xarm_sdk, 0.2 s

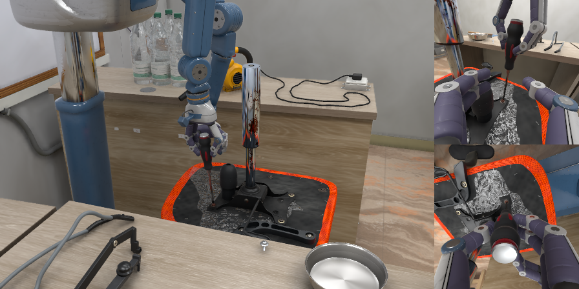R 418 -158 828, 8 6 -100, -97 25 -6, 25, tips 0 -24 145, 12 18 146, -12 18 146. L 392 -70 791, 40 -91 -13, -91 -41 0, 50, tips 0 34 145, 12 -33 147, -12 -33 147. Camera 831 -1193 1364, -31 85 -42, 94 34 -2
right.set_servo_cartesian([417.6, -157.9, 828.4, -176.3, 4.3, -104.3])
right.set_gripper_position(168)
right.move_thumb(0.0, -24.3, 144.8)
right.move_index(11.5, 17.9, 145.8)
right.move_middle(-11.5, 17.7, 145.8)
left.set_servo_cartesian([391.7, -69.7, 791.2, -179.3, -82.3, -66.6])
left.set_gripper_position(336)
left.move_thumb(0.0, 34.1, 145.4)
left.move_index(11.5, -32.9, 146.6)
left.move_middle(-11.5, -32.9, 146.5)

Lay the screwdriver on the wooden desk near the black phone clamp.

right.set_servo_cartesian([417.4, -157.6, 829.2, -178.9, 5.7, -133.6])
right.set_gripper_position(70)
right.move_thumb(0.0, 0.4, 134.9)
right.move_index(11.5, -0.4, 138.6)
right.move_middle(-11.5, -1.0, 138.1)
left.set_servo_cartesian([391.4, -69.7, 791.1, -179.4, -82.3, -66.6])
left.set_gripper_position(338)
left.move_thumb(0.0, 34.4, 145.4)
left.move_index(11.5, -33.2, 146.7)
left.move_middle(-11.5, -33.3, 146.5)
